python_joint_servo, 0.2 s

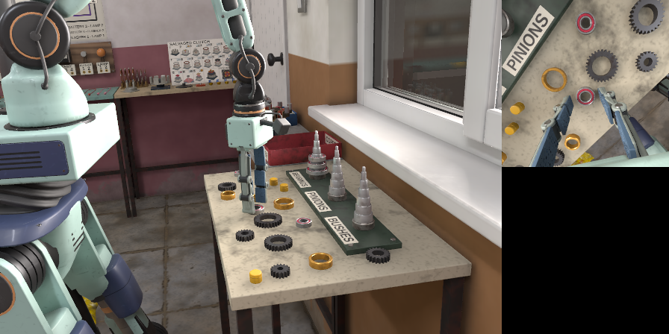R joints -24 41 -4 127 13 13 34, 377 128 832, 0 0 -100, -44 -90 0, 52. Torso joints 420. Base. Camera 386 -831 1206, -1 95 -30, 100 -1 -6
arm.servo_j([-0.423, 0.712, -0.078, 2.210, 0.223, 0.231, 0.599])
arm.gripper.move(0.052)
torso.move(0.420)
base.move(0.000, 0.000, 0.000)

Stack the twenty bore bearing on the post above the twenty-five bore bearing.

arm.servo_j([-0.418, 0.732, -0.072, 2.204, 0.226, 0.216, 0.596])
arm.gripper.move(0.024)
